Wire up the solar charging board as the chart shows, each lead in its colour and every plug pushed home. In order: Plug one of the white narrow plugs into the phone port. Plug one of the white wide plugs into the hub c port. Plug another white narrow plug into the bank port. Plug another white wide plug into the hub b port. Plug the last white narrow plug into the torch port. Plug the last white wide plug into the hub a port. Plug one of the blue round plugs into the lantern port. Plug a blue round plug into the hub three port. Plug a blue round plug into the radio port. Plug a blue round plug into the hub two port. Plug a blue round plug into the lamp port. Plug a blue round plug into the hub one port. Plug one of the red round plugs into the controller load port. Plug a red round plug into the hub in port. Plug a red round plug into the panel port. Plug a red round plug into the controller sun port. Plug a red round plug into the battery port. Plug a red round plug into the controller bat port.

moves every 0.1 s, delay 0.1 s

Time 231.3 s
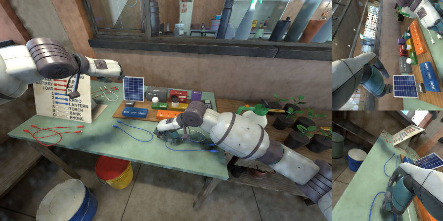C542 R498638344499600501410498543009t524538633i527579635m508554593e618600275 L437567382480568570409513461011t521464653i523420655m509445593e333537266

R500513500
R499510500
R500508499
R500506500
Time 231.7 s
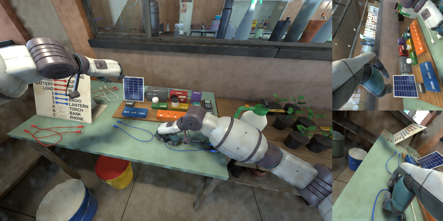C542 R498643344498600501410498543009t524538633i527579635m508554593e618603273 L437567382480568570409513461011t521464653i523420655m509445593e333537266

hold
Ri499500501
hold
Rt500499501
R501505500t500503500i500498501
R501507500t500504500i500496501
R501508500500500500500
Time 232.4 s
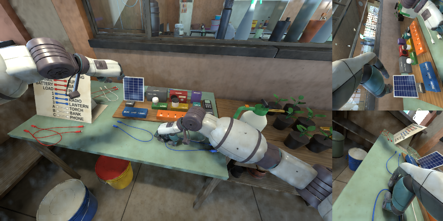C542 R498643344498600501410498543008t524538633i526578634m508554593e618603273 L437567382480568570409513461011t521464653i523420655m509445593e333537267

R501508500500500501500t500503501i500496501
Ri500497501
Rt500502501i500497501
Rt500502501i500497501
